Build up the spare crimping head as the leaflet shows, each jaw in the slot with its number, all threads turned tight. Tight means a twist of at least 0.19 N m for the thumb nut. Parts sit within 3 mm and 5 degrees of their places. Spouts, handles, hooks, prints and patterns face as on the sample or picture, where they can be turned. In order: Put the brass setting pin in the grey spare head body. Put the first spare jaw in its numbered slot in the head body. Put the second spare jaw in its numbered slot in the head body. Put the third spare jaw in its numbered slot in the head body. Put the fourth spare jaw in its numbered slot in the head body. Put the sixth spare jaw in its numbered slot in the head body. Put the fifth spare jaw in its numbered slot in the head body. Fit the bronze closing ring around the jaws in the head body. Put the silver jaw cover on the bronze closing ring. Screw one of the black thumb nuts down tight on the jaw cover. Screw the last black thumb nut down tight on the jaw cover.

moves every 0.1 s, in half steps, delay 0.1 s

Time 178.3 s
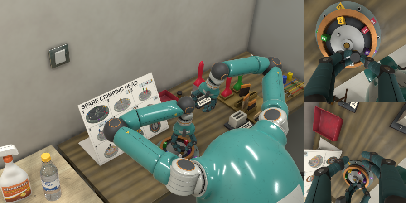C539 R561804620477595521590529467030t500476645i512523647m488523646e638766643 L539826578500600500600500495016t500519645i512484646m488487646e472776548

L500500503500536500500
L501498501500538500500
L501498501501538499500e499498499
L500500503500536497500
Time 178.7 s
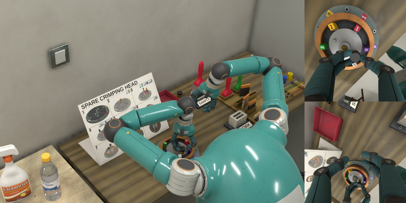C539 R561804620477595521590529467030t500476645i512523647m488523646e638766643 L539826578500600500593500464016t500519645i512485646m488487645e472777548

L500498503499522499500
hold
hold
L500500500500500500500
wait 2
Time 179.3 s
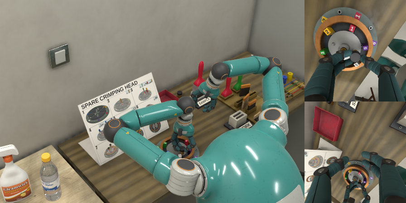C539 R561804620477595521590529467030t500476645i512523647m488523646e638766643 L539826578500600500587500452016t500519645i512485646m488487645e472777548

hold
L501500501t500475488i500523490m500518492
L501498501500498500500t500489496i500510496m500508497
Lt500501500i500499500m500499500
L501500501501494499500t500502500i500498500m500498500
L503500503500478500500t500502500i500497500m500497500
L503498503500456500500t500503500i500497500m500497500
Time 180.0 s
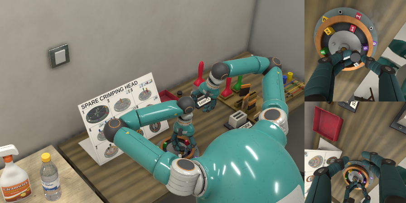C539 R561804620477595521590529467030t500476645i512523647m488523646e638766643 L539826578500600500589500454020t500522645i512483647m488485646e472777548

L501498501500430500500t500505500i500493500m500491500
L501498501500410500500t500504500m500491500
L500500500499402501500t500501500i500496500
L500500500499402501500m500497500
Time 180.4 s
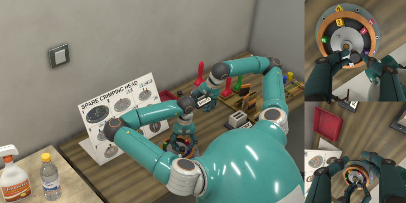C539 R561804620477595521590529467030t500476645i512523647m488523646e638766643 L540826579501600500600499501032t500526645i512477647m488478646e472776548

L500500500500400500500m500500501e501486499
L500500500500400500500
L500500500499400501500m500501500
L500500500499408501500
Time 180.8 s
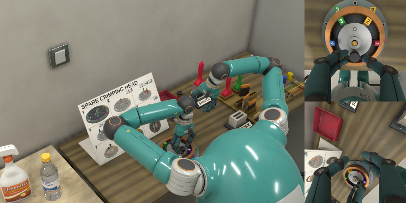C539 R561804620477595521590529467030t500476645i512523647m488523646e638766643 L540826579501600500579499561033t500526645i512476647m488475647e472773548

L500500500500444500500
L500500500500480500500
hold
L500500500500500500500
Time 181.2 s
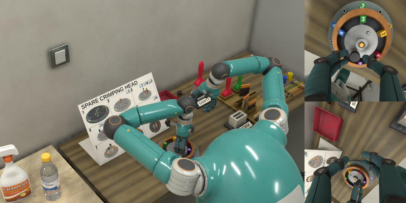C539 R561804620477595521590529467030t500476645i512523647m488523646e638766643 L540826579501600500536500593033t500526645i512476647m488476646e472773547

Lt500497500i500504500m500504500
Lt500496500i500505500
L501500499500504500500t500496500i500505500m500504500
L501500499500506500500t500496500i500505500m500504500
L500500500500510500500t500496500i500505500m500504500
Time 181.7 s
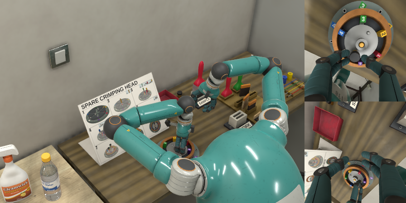C539 R561804620477595521590529467030t500476645i512523647m488523646e638766643 L540826578501600500537500593025t500522645i512480647m488479646e472773548

L500500500500522500500t500496500i500505500m500504500
L500500500500532500500t500501500i500500499m500504500
L500500500500536500500t500499500i500503499m500501500
L500500500500534500500t500487495i500511496m500508497
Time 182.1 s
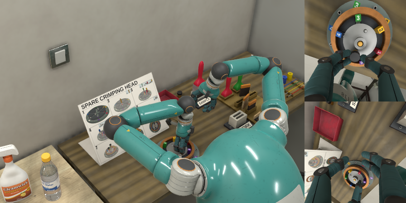C539 R561804620477595521590529467030t500476645i512523647m488523646e638766643 L540826578501600500551500586021t500521646i512481647m488483647e472773548

L499500501500536500500t500478491i500519493m500515494
L499500501500536500500t500478490i500519492m500516493
L499500501501534499500t500478490i500519492m500516493e497498497
L499500501501536499500t500475488i500521491m500518492
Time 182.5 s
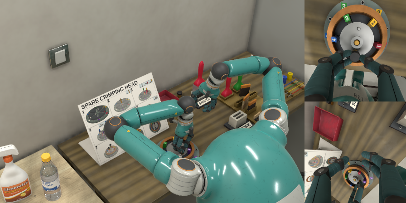C539 R562804620477595521590529467030t500476645i512523647m488523646e638766643 L540826578500600500572500569017t500518645i512483647m488485646e472774548

L499500501500536500500t500473486i500524490m500520491
L499500501500536500500t500472485i500525489m500521491
L500498503500536500500
L500498503501536499500
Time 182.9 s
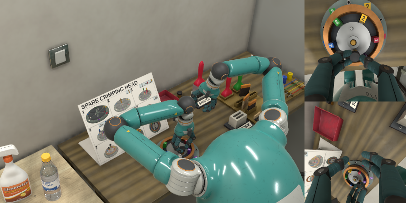C539 R562803620477595521590529467030t500476645i512523647m488523646e638766643 L540826578501600500588500547016t500518645i512483646m488486646e472774548

L500500503501536499500
L500500503501534499500
L500498503500520500500
hold
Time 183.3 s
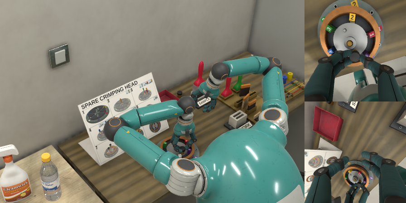C539 R561803620477595521590529467030t500476645i512523647m488523646e638766643 L540826578501600500597499523016t500518645i512483646m488486646e472775548

hold
L500500500500500500500
hold
hold
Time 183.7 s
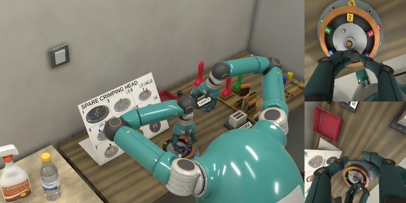C539 R561804620477595521590529467030t500476645i512523647m488523646e638766643 L540826578500600499598500520016t500518645i512483646m488486646e472775548

hold
L500500503t500476488i500521491m500517492
L500498503501500499500t500489496i500509497m500507497
Lt500501500i500499500m500499500
L500500503501496499500t500502500i500498500m500499500
L500500503500478500500t500503500i500498500m500498500
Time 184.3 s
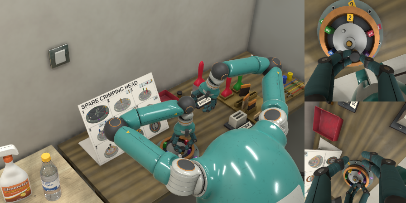C539 R561804620477595521590529467030t500476645i512523647m488523646e638766643 L540826578501600500598500520018t500519645i512482647m488484646e472775548

L500500503500456500500t500503500i500497500m500497500
L500500503500430500500t500505500i500494500m500493500
L500500500501410501500m500492500
L499500499499402501500t500502500i500497500m500494500
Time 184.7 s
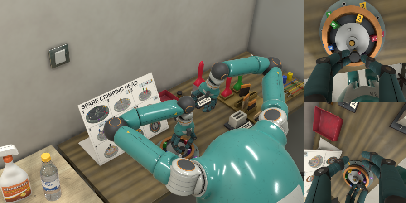C539 R561804620477595521590529467030t500476645i512523647m488523646e638766643 L540826578501600500591499543025t500522645i512479647m488481646e472775548

L500500500499400501500m500498500
L500500500500400500500e500484497
L500500500500402500500
L500500500499402501500
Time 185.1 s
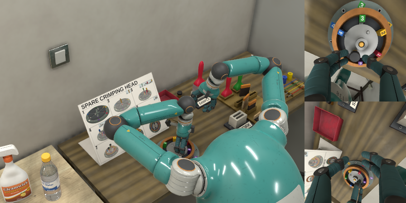C539 R561804620477595521590529467030t500476645i512523647m488523646e638766643 L540826578501600500530500595033t500525645i512476647m488475646e472773548

L500500500499408501500
L500500500500440500500
hold
hold
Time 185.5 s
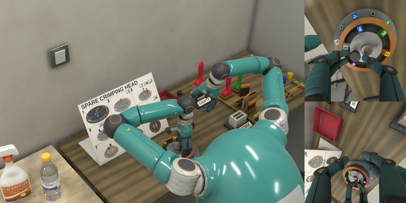C539 R561804620477595521590529467030t500476645i512523647m488523646e638766643 L540826578501600500469500595032t500525645i512476647m488475646e472771547

hold
Lt500496500i500505500m500504500
L500500500500502500500
L500500500500506500500t500496501i500505500m500504501
L500500500500512500500t500496501i500505500m500504501
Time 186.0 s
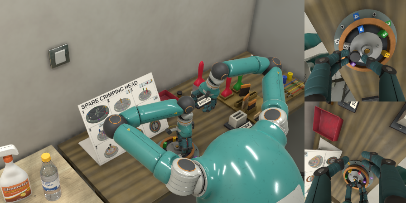C539 R561804620477595521590529467030t500476645i512523647m488523646e638766643 L540826578501600500468500595027t500522645i512479647m488478646e472771547

L500500500500522500500t500501500i500505500m500505500
L500500500500532500500t500501500i500505500m500506500
L500500500500534500500i500501500m500506500
L500500500500536500500m500506500
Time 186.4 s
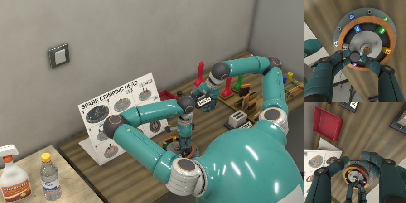C539 R561804620477595521590529467030t500476645i512523647m488523646e638766643 L540826578501600500484500599022t500522646i512483647m488483647e472772547

L500500500500536500500t500493498i500506498m500505498
L500500500500536500500t500481493i500516494m500513494
L499500501500536500500t500472487i500523490m500519490
L499500501500536500500t500475488m500517492
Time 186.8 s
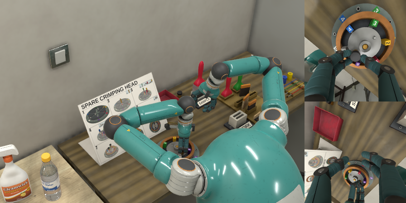C539 R562804620477595521590529467030t500476645i512523647m488523646e638766643 L540826578501600500511500599018t500520646i512483647m488487646e472773548

L499498501501536499500t500473486i500524489m500519491
L497498500501534499500t500471485i500527488m500521490
L499498501501526501500
L499498501501518501500e500492500
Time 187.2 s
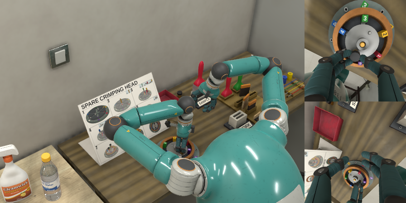C539 R561804620477595521590529467030t500476645i512523647m488523646e638766643 L540826578501600500536500593016t500519645i512483647m488488646e472774548

L500500500500494500500i500527487
hold
hold
hold
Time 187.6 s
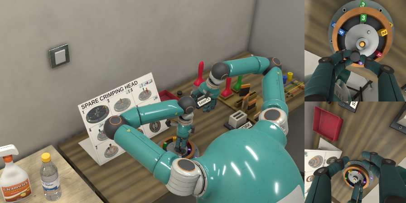C539 R561804620477595521590529467030t500476645i512523647m488523646e638766643 L540826578500600500537500593016t500519645i512484647m488488646e472773548

hold
R503504506499510501500t500493500i500507499m500507500 Lt500482492i500517493m500513494
R506506511494520503500t500492500i500508499m500508500 Lt500497499i500503499m500502499
R507508516493528504500i500506500 Lt500501500i500499500m500499500
R510510521492536506500 Lt500502500i500498500m500498500
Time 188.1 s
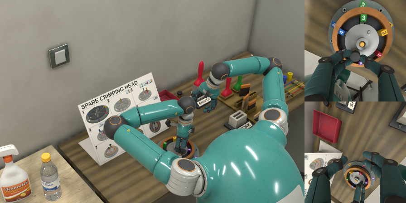C539 R562804621478595520587529460040t500471645i512528646m488528646e639766643 L540826578501600500537500593017t500519645i512483647m488487646e472773548

R513514527490546507500 L499498501t500503500i500497500m500497500
R514518531489554509500i500501500 L499496501t500506500i500493500m500491500
R516522532489558511500 L500486500t500512500i500487499m500482500
R516524532489562511500 L497476500t500508500i500490499m500484500
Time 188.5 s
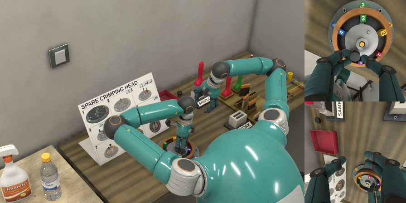C539 R565807626480596521567529432045t500468645i512530647m488531646e644768642 L540826578501600500537500593026t500524645i512479647m488483646e472773548

R517524534487562510500e523500491 L489464503503498500500m500491500
R516526532487562510500 L476458504506494500500i500498500m500498500
R516530532490562510500 L463464506513486501500
R516532532490560510500 L452478509517478503500
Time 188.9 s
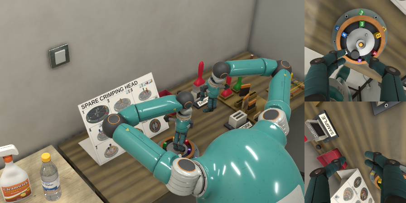C539 R568813634482596520526525407046t500468645i512531646m488531646e650769641 L537818579501600502535498593045t500531645i512469646m488469646e470768545

R513530530490556510500 L442490513520474503500
R511524523493550507500 L438498512521474501500
R509518517494542506500 L438506512523474500500
R506514511496532507500 L445510510520476500500
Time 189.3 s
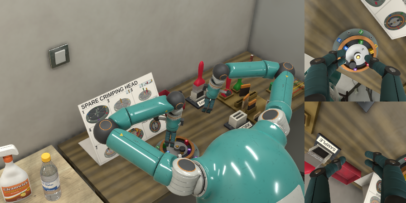C539 R571819640485597521483518403046t500468645i512531646m488531646e653771640 L525815581497599517518484597045t500531645i512469646m488469646e463767534

R506516511499520504500 L459510507517480500500
R507518513499508501500 L472508506514486500500
R504514507 L479510504508492500500
R500506503500500500500 L482512504
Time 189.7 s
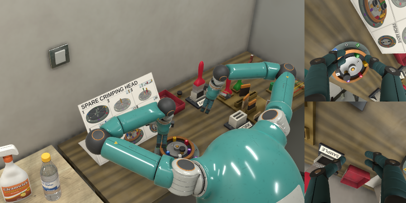C539 R572823643485597521467515407046t500468645i512531646m488531646e655772640 L515817583494596529504471596045t500531645i512469646m488469646e458769524

L489508503
hold
hold
hold
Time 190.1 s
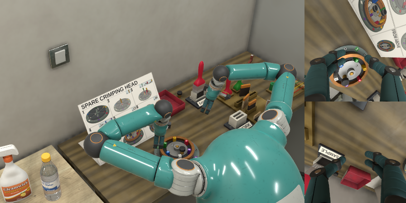C539 R572823643485597521467515407046t500468645i512531646m488531646e655772640 L513819584494595530502470595045t500531645i512469646m488469646e457770522

hold
B500502501
B500506504
B500512508
R499498499 B500519512
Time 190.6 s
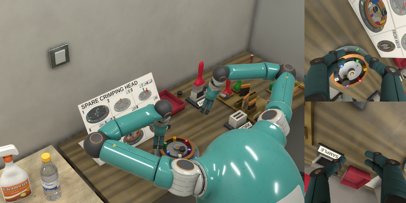C539 R572824643485597521467515407046t500468645i512531646m488531646e653772639 L512819583493595530502470595045t500531645i512469646m488469646e456770521

B501524515
B501528518
B500532521
B500534522
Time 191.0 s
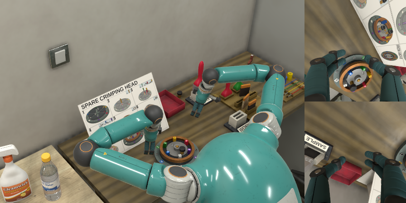C539 R557823636484597520471515405046t500468645i512531646m488531646e640772636 L501819573492595530498470595045t500531645i512469646m488469646e448770509

B500534522
B500533522
B500532521
B500528518
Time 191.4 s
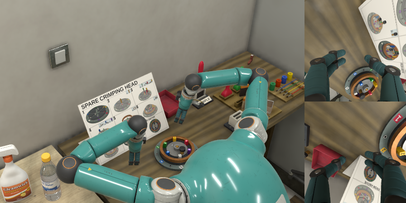C539 R537823624483597519478515404046t500468645i512531646m488531646e620772630 L485819558490595529491470595045t500531645i512469646m488469646e436770490

B500523515
L501500501 B501518512
B501513508
L501502501500498500500 B500506504
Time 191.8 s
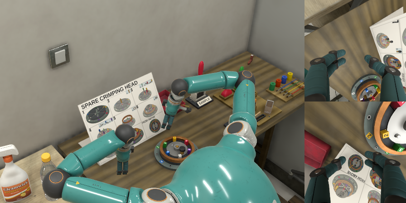C539 R523823614482597519483515403046t500468645i512531646m488531646e605772625 L474819546489595529487470594045t500531645i512469646m488469646e429770476

L501500501
hold
hold
hold
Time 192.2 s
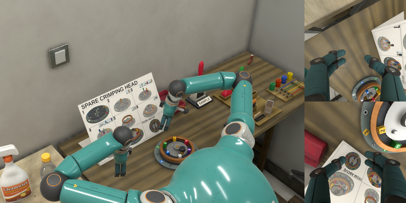C539 R521823613482597518483515403046t500468645i512531646m488531646e603772624 L473819544488595529485470594045t500531645i512469646m488469646e428770474

hold
hold
R504490510499510501500
R507480521497520503500
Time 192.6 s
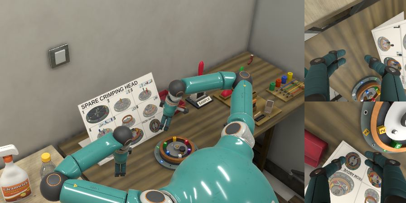C539 R521823613482597518483515403046t500468645i512531646m488531646e603772624 L472819544488595529485470594045t500531645i512469646m488469646e428770474

R510468532496528504500
R513460541494536506500
R516452552494546509500
R520446559493552510500
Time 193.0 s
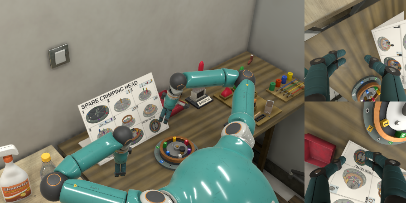C539 R523817620483597519463511408046t500468645i512531646m488531646e606769623 L472819544488595529485470594045t500531645i512469646m488469646e428770474

R521442564493556510500
R521444566493560510500
R520452568492562511500
R521462569493560513500
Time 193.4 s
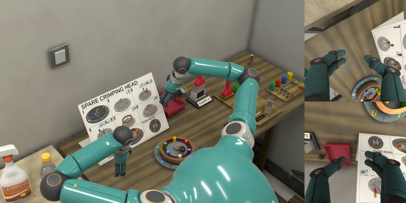C539 R527805634484597521428503431046t500468645i512531646m488531646e609766621 L472819544488595529485470594045t500531645i512469646m488469646e428770474

R524474569494562511500
R523484568493562510500
R520498568489560509500e493498501
R520510568483558506500
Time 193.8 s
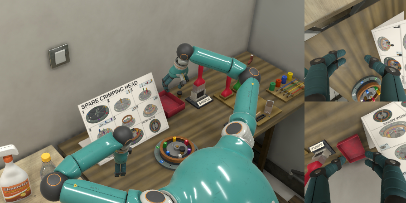C539 R532798649486597522404492472046t500468645i512531646m488531646e610765621 L472819544488595529485470594045t500531645i512469646m488469646e428770474

R520522568482558504500
R520534568483560503500
R520548568484560501500
R520558568484560499500
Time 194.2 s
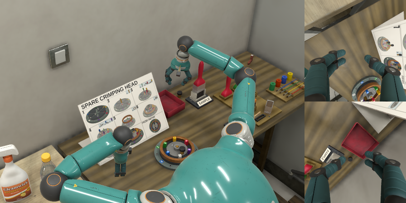C539 R536803664491599514402488518046t500468645i512531646m488531646e605767623 L472819544488595529485470594045t500531645i512469646m488469646e428770474

R520562568486560497500
R519562564486558497500
R516556555489554497500
R514546545491548494500
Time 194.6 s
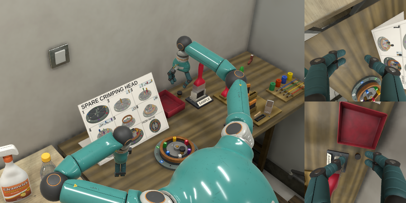C539 R541816678496600505420494560046t500468645i512531646m488531646e595773625 L472819544488595529485470594045t500531645i512469646m488469646e428770474

R510542535496534496500
R507542527499518499500
R507538516
R503528506500502500500
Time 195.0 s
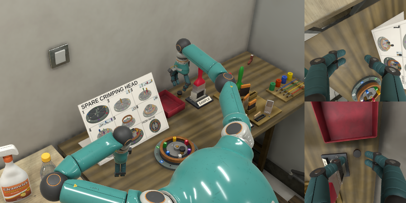C539 R543826687500600500439500579046t500468645i512531646m488531646e586777626 L472819544488595529485470594045t500531645i512469646m488469646e428770474

R499516501
hold
hold
hold
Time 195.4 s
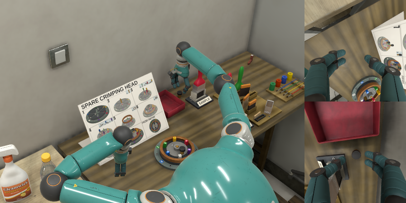C539 R543830687500600500439500580046t500468645i512531646m488531646e585779626 L472819544488595529485470594045t500531645i512469646m488469646e428770474

hold
R501512501t500504500i500495500m500495500
R501524501
R499526501t500504500i500495500
R499524501t500504500i500495500m500496500
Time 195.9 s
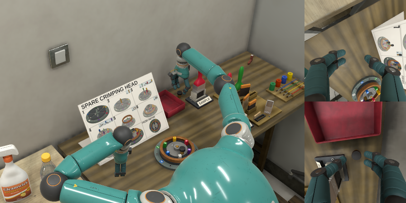C539 R544832687500600500439500580040t500471645i512528646m488528646e585780626 L472819544488595529485470594045t500531645i512469646m488469646e428770474

R500518500t500504500i500495500m500496500
R500510500t500504500i500495500m500496500
Rt500504500i500495500m500496500
Rt500504500i500495500m500496500
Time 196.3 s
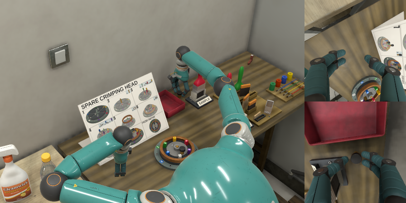C539 R543836688500600500439500580030t500475645i512522646m488523646e585782626 L472819544488595529485470594045t500531645i512469646m488469646e428770474

Rt500504500i500495500m500496500
Rt500504500i500495500m500496500
Rt500499500i500499500m500496500
Rt500499500m500496500
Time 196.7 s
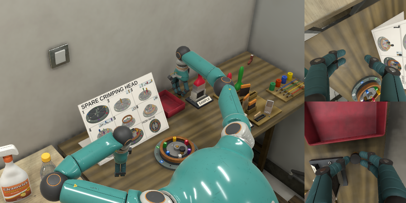C539 R543836688500600500439500580022t500479645i512518647m488519646e585782626 L472819544488595529485470594045t500531645i512469646m488469646e428770474

Rm500496500
Rm500499500
Rt500506499i500496499m500497499
Rt500510497i500493498m500495498
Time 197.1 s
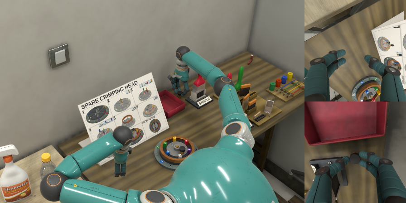C539 R543836688500600500439500580022t500478646i512517647m488516647e585782626 L472819544488595529485470594045t500531645i512469646m488469646e428770474

Rt500507497i500494498m500496498
Rt500507497i500494498m500494498
R500498500t500509497i500492497m500493497
R500486500
R500470500e497478500
